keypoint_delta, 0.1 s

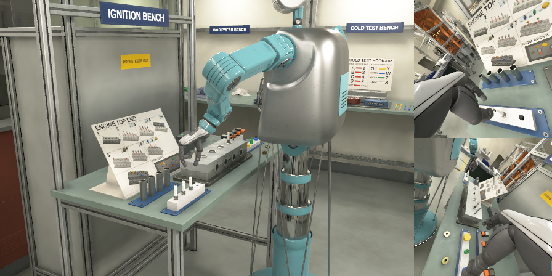R 327 309 1997, 0 100 -1, -86 0 -52, 96, tips 15 -12 123, 24 105 124, 6 106 125. L -61 434 1320, 0 100 1, 98 0 19, 12, tips 15 -28 124, 15 -66 126, 6 -43 74. Base. Camera 572, 0 25 97, 100 0 0

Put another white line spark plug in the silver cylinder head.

R500500500t500500500 L500515494496500499504500501t500500500i501501500m500500500 B500500500
